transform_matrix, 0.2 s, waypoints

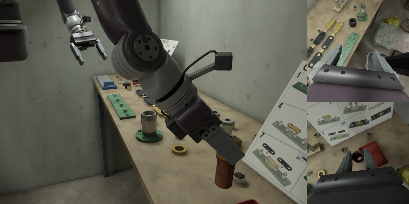R 311 -668 146, 56 -42 -72, -60 -80 0, 36. L 403 32 219, 7 -68 -73, -99 1 -10, 94. Base. Camera -12 -846 347, 61 72 -32, 76 -65 0
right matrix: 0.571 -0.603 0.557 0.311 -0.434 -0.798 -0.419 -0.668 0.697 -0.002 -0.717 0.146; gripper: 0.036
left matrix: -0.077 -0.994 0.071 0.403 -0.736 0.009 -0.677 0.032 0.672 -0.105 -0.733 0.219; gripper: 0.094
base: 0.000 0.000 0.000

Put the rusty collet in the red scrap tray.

right matrix: 0.525 -0.656 0.541 0.296 -0.461 -0.754 -0.467 -0.717 0.715 -0.004 -0.699 0.134; gripper: 0.000
left matrix: -0.078 -0.994 0.071 0.403 -0.736 0.009 -0.677 0.032 0.673 -0.105 -0.732 0.219
